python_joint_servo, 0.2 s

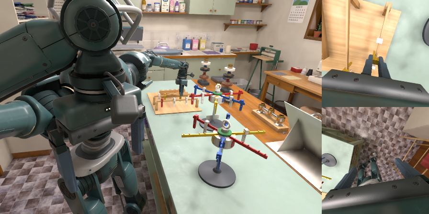R joints 148 70 -111 110 -60 115 -117, 331 -344 1290, -1 0 -100, -35 -94 0, 110. L joints 93 112 -109 59 -83 75 -18, 111 769 971, 0 0 -100, 58 -81 0, 16. Torso joints 489. Base. Camera 503 -538 1511, -35 83 -44, 92 40 3
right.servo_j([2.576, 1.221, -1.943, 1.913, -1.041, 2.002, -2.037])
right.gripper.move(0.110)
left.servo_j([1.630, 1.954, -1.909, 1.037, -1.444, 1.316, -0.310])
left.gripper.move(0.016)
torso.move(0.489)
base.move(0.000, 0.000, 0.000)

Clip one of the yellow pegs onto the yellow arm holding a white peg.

right.servo_j([2.574, 1.223, -1.944, 1.916, -1.043, 1.999, -2.037])
left.servo_j([1.588, 1.990, -1.683, 1.096, -1.534, 1.483, -0.276])
left.gripper.move(0.000)
torso.move(0.491)
